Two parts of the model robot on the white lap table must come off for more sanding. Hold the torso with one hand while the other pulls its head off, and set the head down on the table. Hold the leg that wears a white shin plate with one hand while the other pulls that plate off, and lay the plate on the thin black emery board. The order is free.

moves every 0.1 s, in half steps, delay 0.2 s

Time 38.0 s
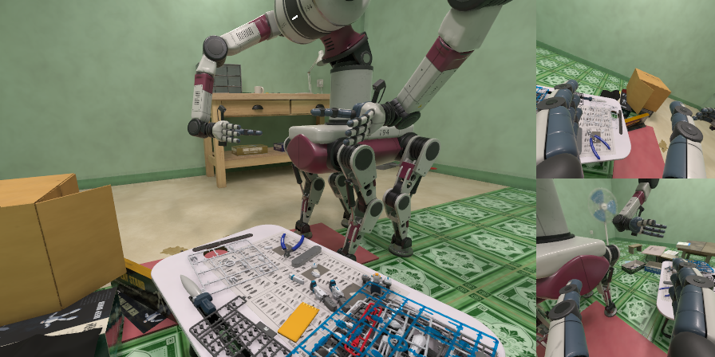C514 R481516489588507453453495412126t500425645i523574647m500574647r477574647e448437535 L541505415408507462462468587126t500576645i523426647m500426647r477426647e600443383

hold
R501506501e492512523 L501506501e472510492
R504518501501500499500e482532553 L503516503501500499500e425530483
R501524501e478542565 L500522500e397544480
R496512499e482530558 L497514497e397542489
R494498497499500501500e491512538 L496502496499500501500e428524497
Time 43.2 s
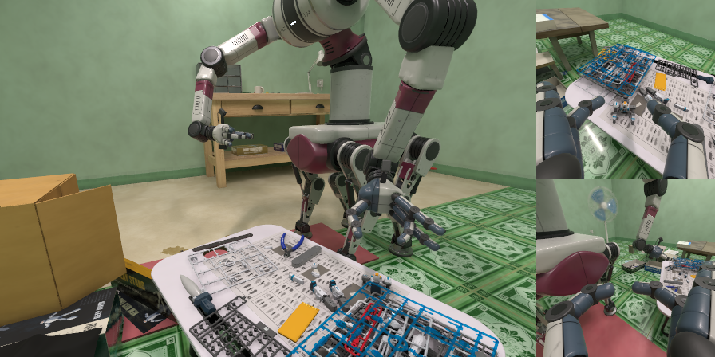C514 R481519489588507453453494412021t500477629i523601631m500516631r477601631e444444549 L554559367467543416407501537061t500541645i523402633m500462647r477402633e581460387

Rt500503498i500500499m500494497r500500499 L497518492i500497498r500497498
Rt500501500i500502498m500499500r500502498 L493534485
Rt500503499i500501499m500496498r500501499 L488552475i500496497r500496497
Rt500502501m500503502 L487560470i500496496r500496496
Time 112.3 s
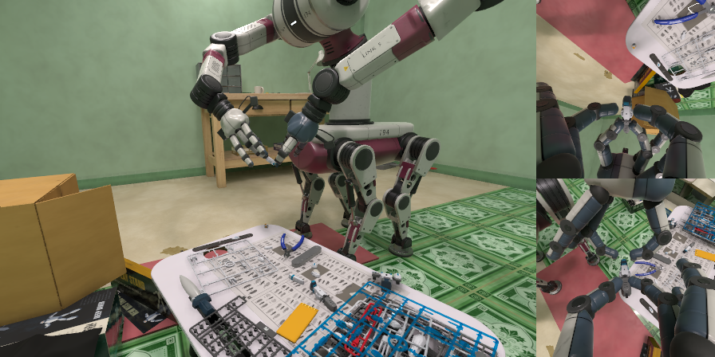C514 R495526432565574483479497402006t500487644i523577645m500511646r477578645e462440508 L508532429446580525468509406019t500519629i523399631m500483631r477398629e595442378

L499506501503500500500
L496508501504498499500
L493510501504496499500
L494512503504494499500
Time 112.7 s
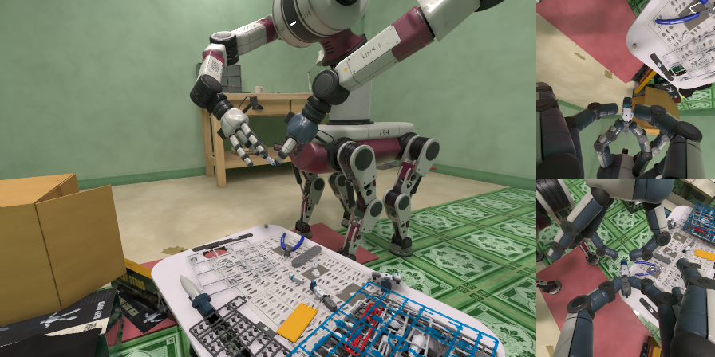C514 R495526432565574483479497402006t500487644i523577645m500511646r477578645e462440508 L508532430446580526468510406019t500519629i523399631m500483631r477398629e595442378

L494510503504496499500
L496508501504498499500
L497504500503498500500
hold
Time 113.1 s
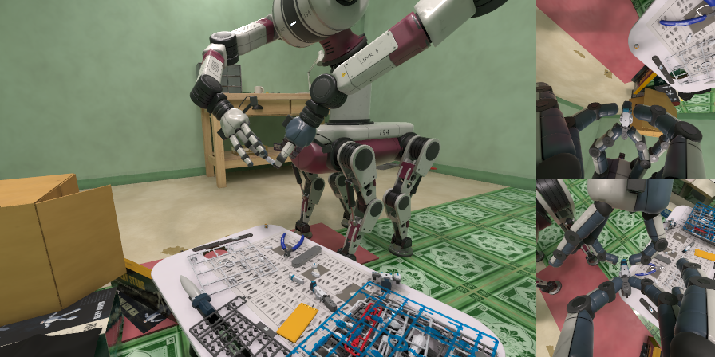C514 R495526432565574483479497402006t500487644i523577645m500511646r477578645e462440508 L506534430446580527471513405019t500519629i523399631m500483631r477398629e594444379

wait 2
Lt500495500i500498498m500505500
hold
Lt500495500m500505500
Lt500496500m500506500
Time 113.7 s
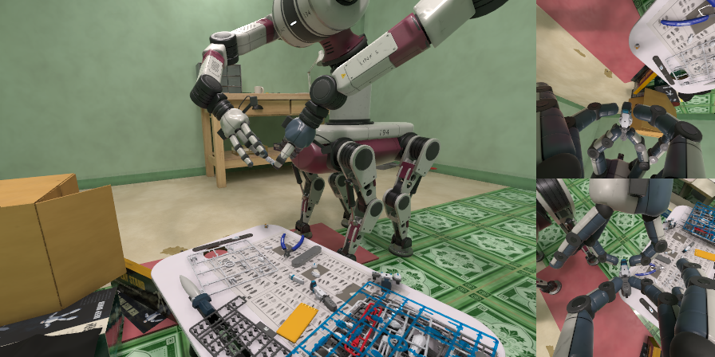C514 R495526432565574483479497402006t500487644i523577645m500511646r477578645e462440508 L506535430446580528472514405017t500518629i523399631m500484631r477398629e594444379

Lt500497500m500506500
Lt500500499i500498498m500503498
Lt500498497i500501500m500506495r500504504
Lt500495495i500503503m500510492r500506505
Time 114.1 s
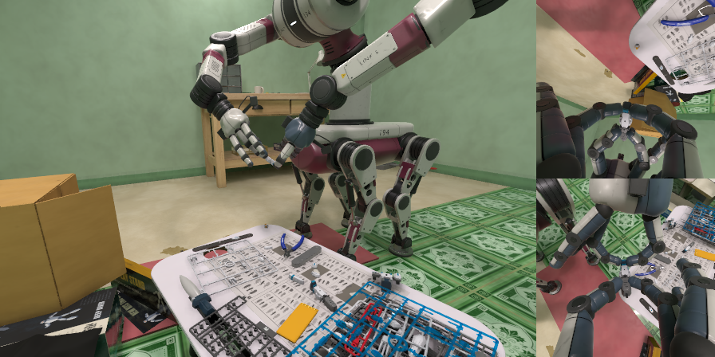C514 R495526432565574483479497402006t500487644i523577645m500511646r477578645e462440508 L506535430446580528472514405008t500514630i523400631m500489632r477398629e594444379

Lt500494496i500505504r500506505
Lt500493497i500505504m500510495r500506505
Li500506504r500506505
Lr500507505
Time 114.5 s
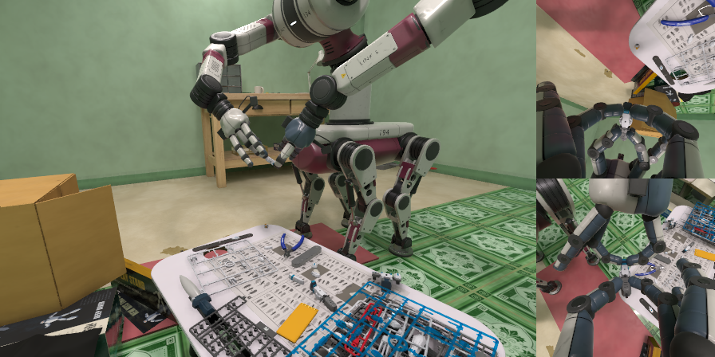C514 R495526432565574483479497402006t500487644i523577645m500511646r477578645e462440508 L506535430446580527472514405007t500515628i523404635m500490630r477403634e594444379

Lt500493496i500504503m500511494
Rt500512494m500480490 Li500505503
Rt500503499m500495498 Lr500504503
Rt500499500m500501500 Li500502501r500505503
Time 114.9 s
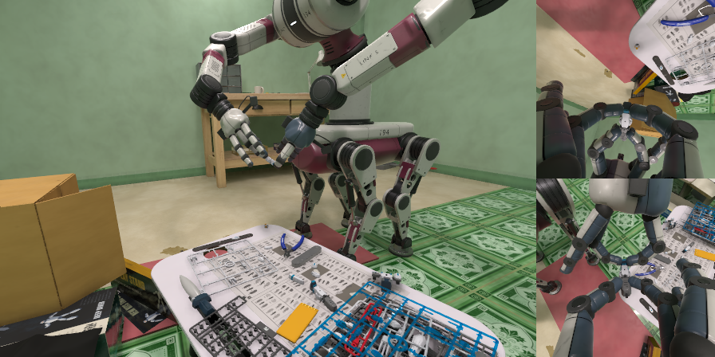C514 R495526432565574483479497402006t500487644i523577645m500511646r477578645e462440508 L506535430446580527472514405007t500514629i523410639m500490631r477410639e594444379

Rt500498500m500502500 Li500502501r500503502
Rt500497500m500503500 Li500503501r500501500
Rt500495500i500503499m500505500r500503499 Lr500501500
Rt500493500i500512494m500506500r500513493 Li500503502
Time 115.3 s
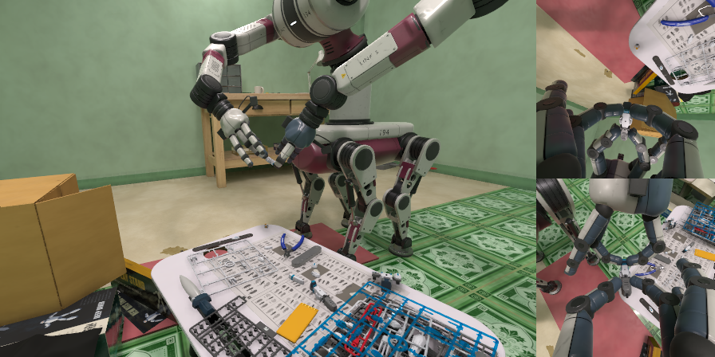C514 R495526432565574483479497402010t500485644i523577645m500513647r477578645e462440508 L506535430446580527472514405007t500514629i523414642m500490630r477415642e594444379

Rt500495500i500518490r500514492 Li500504502r500503502
Rr500514492 Lr500504502
Ri500511492r500512492 Li500501500
R497496500i500508493r500510492 L504502499i500501500r500501500
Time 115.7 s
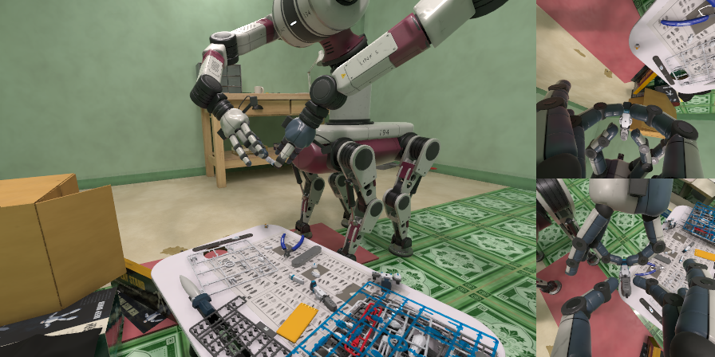C514 R495526432565574483479497402022t500480644i523588640m500519647r477587640e462440508 L506535430446580528472514405007t500514629i523418644m500490630r477416642e594444379

R489486503t500500501i500506495 L516510498i500502500r500502500
R477474506t500493501i500504497m500506500 L527516493501496499500
R466460512t500489500m500511500r500502498 L531520480504486496500r500503501
R462450519e461470532 L529524467507476493500
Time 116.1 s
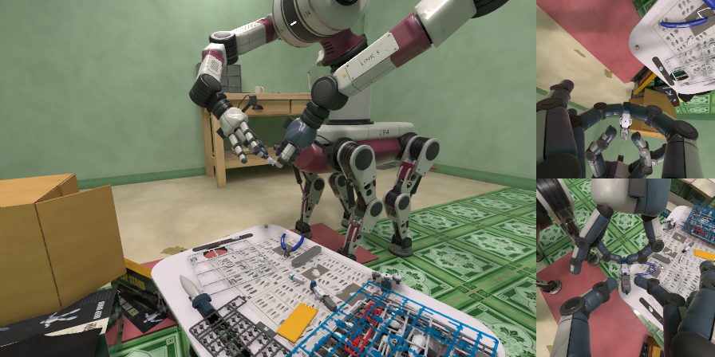C514 R494525432565574483479497402024t500479644i523600631m500520647r477598633e461439509 L507536430446580528472514405007t500514629i523422645m500490630r477420644e594444379

R462446524t500494500e459466536 L521522462508470491500
R464446526m500502500r500503498 L514520460508466491500
R466446526 L511518457510464490500
R466448526r500504497 L512518459510464490500
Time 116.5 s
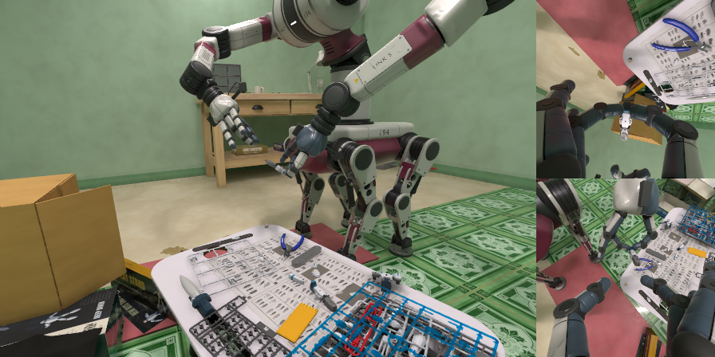C514 R487515436565574483479496402043t500469645i523602629m500530647r477597634e453433515 L513540424446581523488520403007t500514629i523423645m500490630r477422645e599443380

R465448527r500504496 L511518457510464490500
R468450524 L509518459510464490500
R475458520r500503497 L511518457510464490500
R480470514 L511518457508464491500
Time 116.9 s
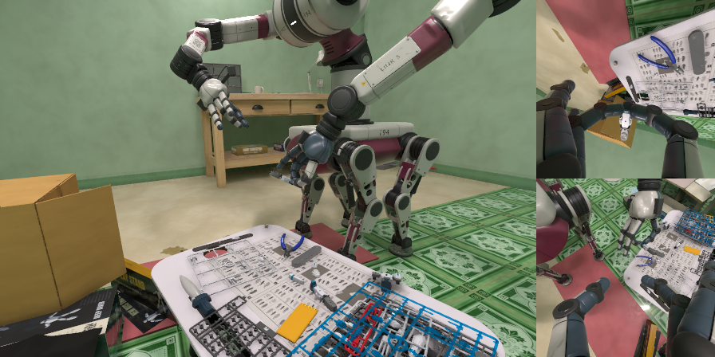C514 R479504441565574483479496402044t500468645i523602629m500530647r477600631e446424521 L516544415447583515515527405007t500514629i523423645m500490630r477422645e602444382

R490486507 L511518457510464490500
L512518459510464490500e510510510
L511518457510464490500
Rr500504496 L509518459510464490500
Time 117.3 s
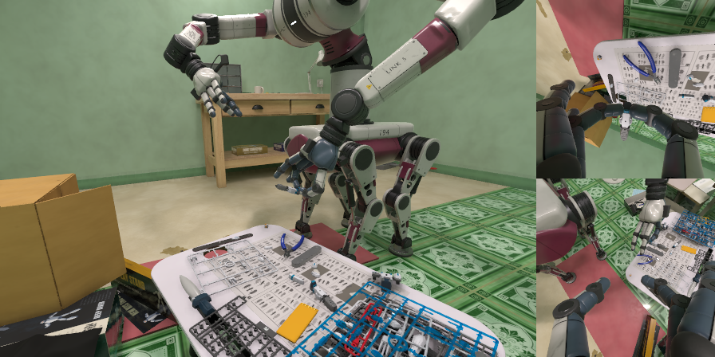C514 R475497444565574483479496402044t500468645i523602629m500530647r477600632e443419525 L518548406450586508541532415007t500514629i523423645m500490630r477422645e603444383

L508518457510464490500m500510495e490500496
L511518457510464490500e483494489
L512518456510464490500e483494489
L512518459510464490500e483496489
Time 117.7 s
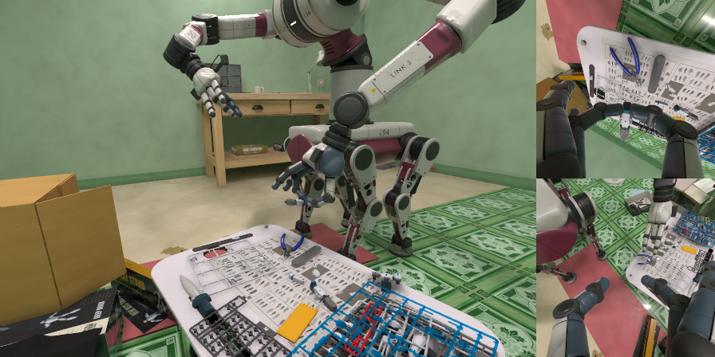C514 R475497444565574483479496402044t500468645i523602629m500530647r477600632e443419525 L520552397455589502565534432007t500514629i523423645m500490630r477422645e603446384

L509518459510464490500e481498490
L511518457510464490500e477496489
R500498500 L511520457510464490500e479498490
L511524457510464490500e480506495
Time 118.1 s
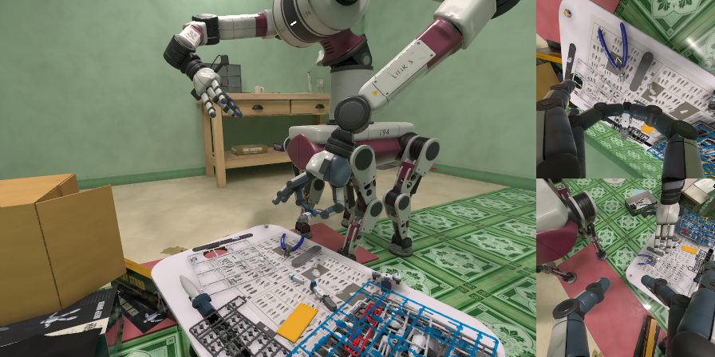C514 R475497444565574483479497402044t500468645i523602629m500530647r477600632e443419525 L523556387462592498583533454007t500514629i523423645m500490630r477422645e599445381

L509530459510464490500e476510496
L509534456510464490500
L509542456510464490500
L511548457510466490500
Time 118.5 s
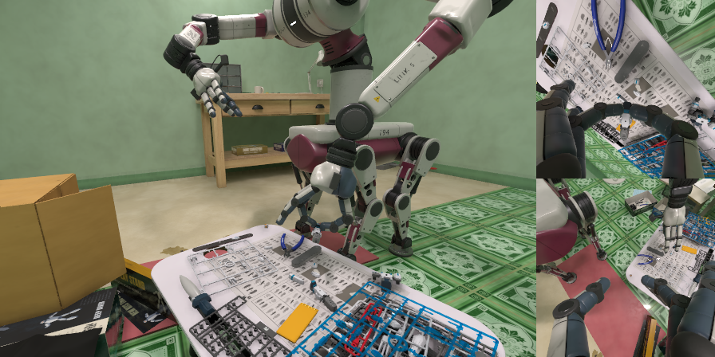C514 R475497444565574483479497402044t500468645i523602629m500530647r477600632e443419525 L525561378470595495594529481007t500514629i523423645m500490631r477422645e595446380

L509550459510466490500
L508544463508470491500
L505534474504478493500
L504520484503486494500
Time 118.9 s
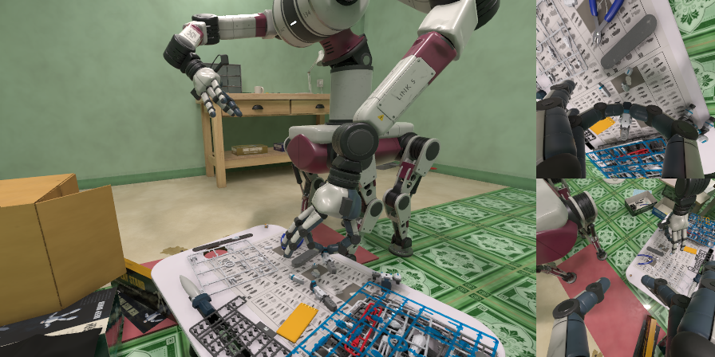C514 R475497444565574483479497402044t500468645i523602629m500530647r477600632e443419525 L527571369478597496597522508007t500514629i523423645m500490631r477422645e588452382

L503508491
hold
hold
L500508500
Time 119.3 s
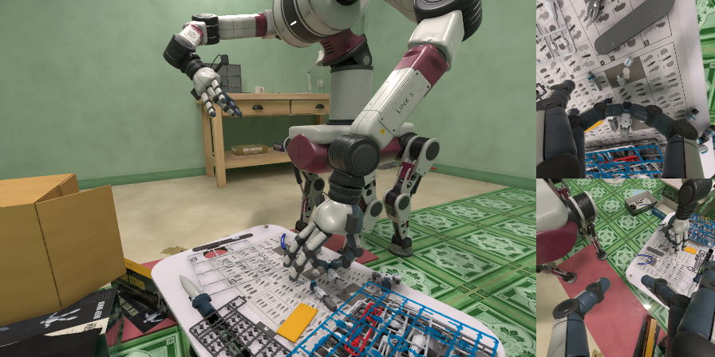C514 R475497444565574483479496402044t500468645i523602629m500530647r477600632e443419525 L528576365482598497596518520007t500514629i523423645m500490631r477422645e584456384

L500518500
L499524499499500501500
L499524499
L500518500
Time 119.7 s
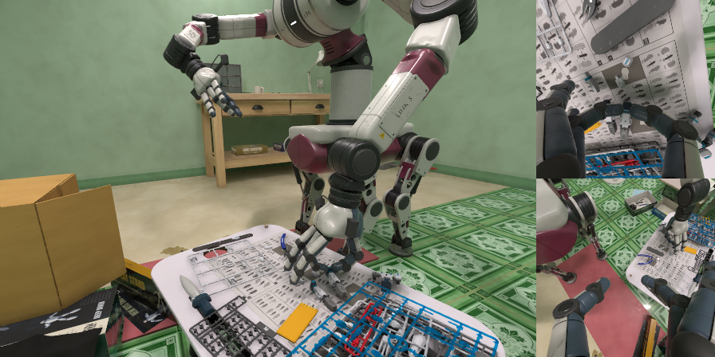C514 R475497444565574483479497402044t500468645i523602629m500530647r477600632e443419525 L528579365482598497596518519007t500514629i523423645m500490631r477422645e583457384

L500510500
hold
L499502499t500494496m500507496
Lt500498499m500503499
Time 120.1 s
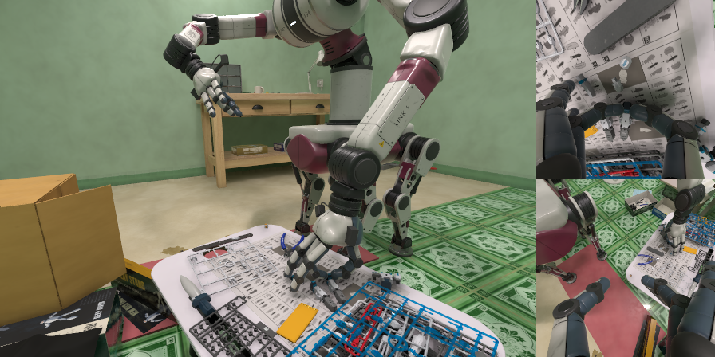C514 R475497444565574483479497402044t500468645i523602629m500530647r477600632e443419525 L528582365482598496596519519007t500514629i523423645m500490631r477422645e581460386

Lt500501500m500499500
Lt500503500m500498500
Lt500504500m500497500
Lt500505500m500496500
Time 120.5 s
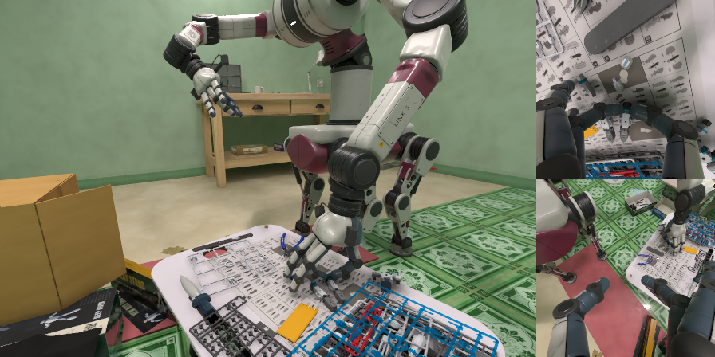C514 R475497444565574483479497402044t500468645i523602629m500530647r477600632e443419525 L528582365482598496596519519008t500515629i523423645m500489631r477422645e581460386

Lt500503500i500489495m500495500r500489494
Lt500501500i500482490r500486492
Lr500482490
Li500488492r500486491
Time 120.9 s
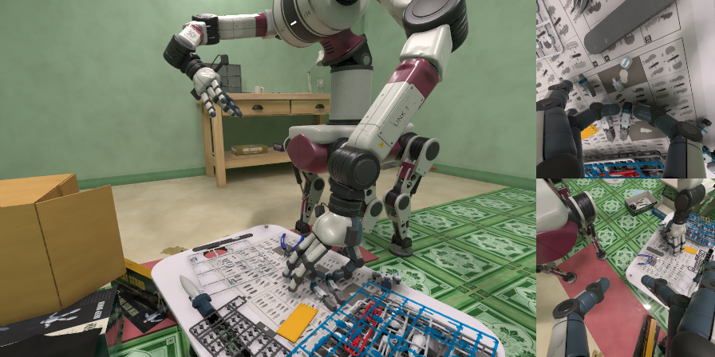C514 R475497444565574483479497402044t500468645i523602629m500530647r477600632e443419525 L528582365482598496596519519017t500519629i523417642m500485631r477417642e581460386

Li500491494r500490493
Li500493494
Lr500496496
hold
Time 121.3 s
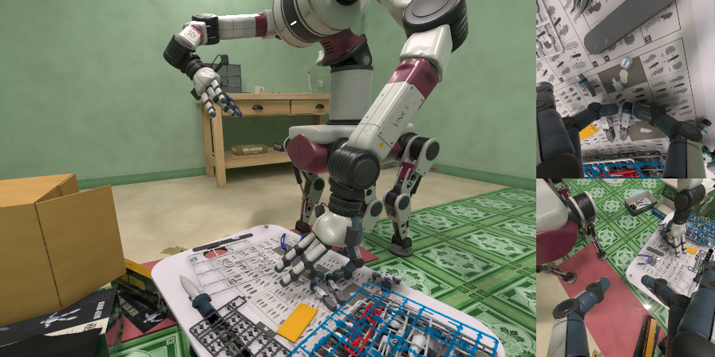C514 R475497444565574483479497402044t500468645i523602629m500530647r477600632e443419525 L528582365482598496596519519018t500519629i523401632m500483631r477400632e581460386

Li500498499
L500498500
L500486500e511494497
L501472501t500504500m500496500e521482490
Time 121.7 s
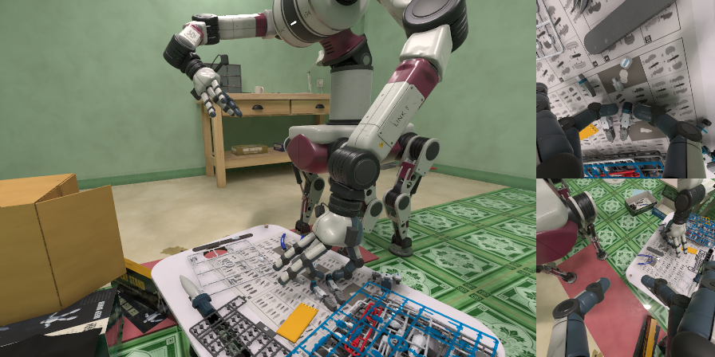C514 R475497444565574483479497402044t500468645i523602629m500530647r477600632e443419525 L528582365482598496596519519018t500519629i523397629m500483631r477398629e581460386

L503452503497500500500t500512500m500487500e532464478
L506436508496500501500t500513501m500487500e541450473
L510420518490500504500e553438474
L513410527485500507500e556428474
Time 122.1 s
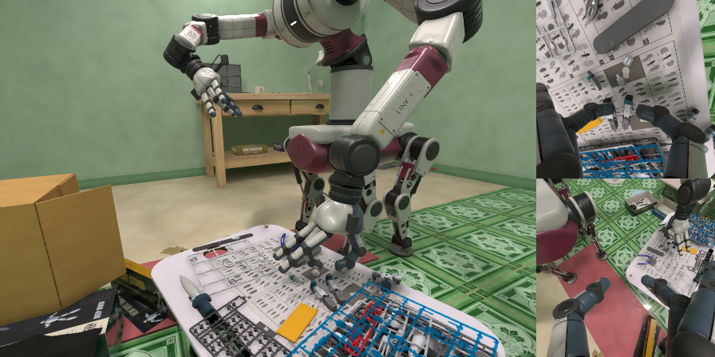C514 R475497444566574483479497402044t500468645i523602629m500530647r477600632e443419525 L529574365481598495596519519032t500525629i523397629m500476631r477397629e585456384

L513410532480500509500t500502500e546426475
L513418530483500509500e538434481
L509438523487500507500
L506462514493500504500
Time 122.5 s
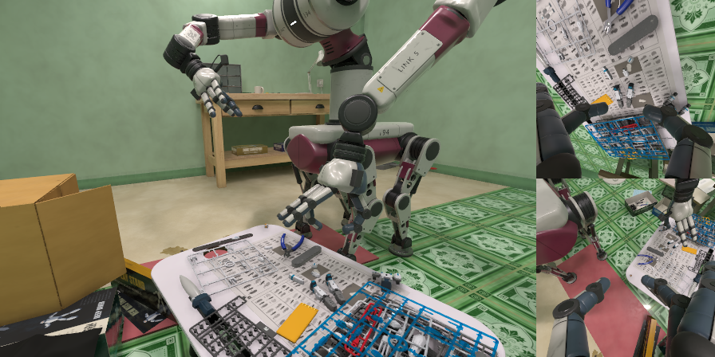C514 R475497444566574483479497402044t500468645i523602629m500530647r477600632e443419525 L531556370476596483595526516045t500532629i523397629m500470631r477397629e596442378

L501482507496500501500
hold
hold
hold
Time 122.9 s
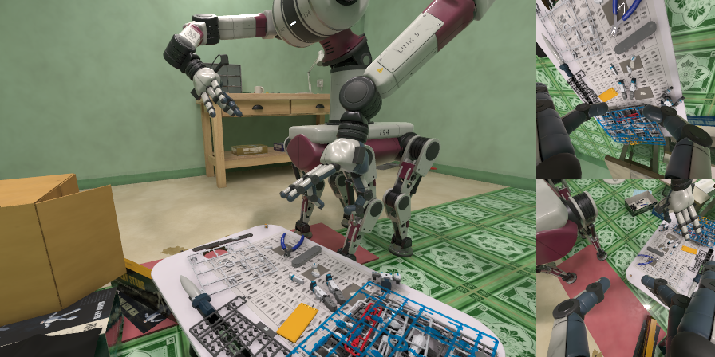C514 R475497444565574483479497402044t500468645i523602629m500530647r477600632e443419525 L532548373474594478594530515045t500532629i523397629m500469631r477397629e600435377

L500500500
hold
hold
hold
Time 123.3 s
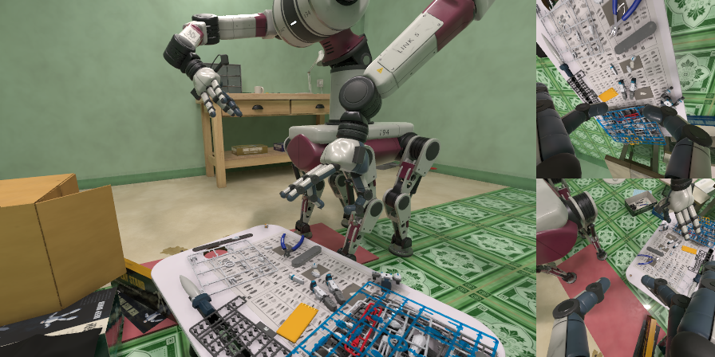C514 R475497444565574483479497402044t500468645i523602629m500530647r477600632e443419525 L532548373474594478594530515045t500532629i523397629m500469631r477397629e600435377

hold
hold
hold
hold
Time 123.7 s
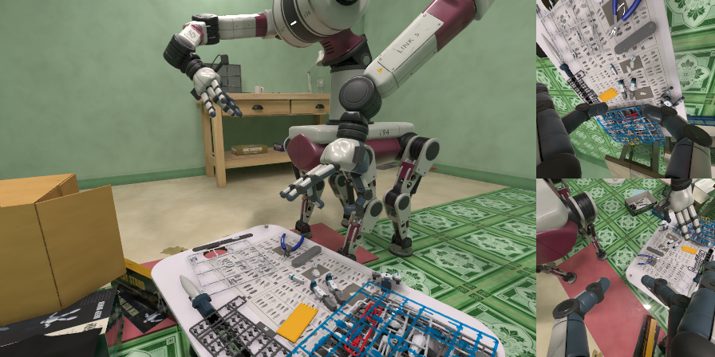C514 R475497444565574483479497402044t500468645i523602629m500530647r477600632e443419525 L532548373474594478594530515045t500532629i523397629m500469631r477397629e600435377

done
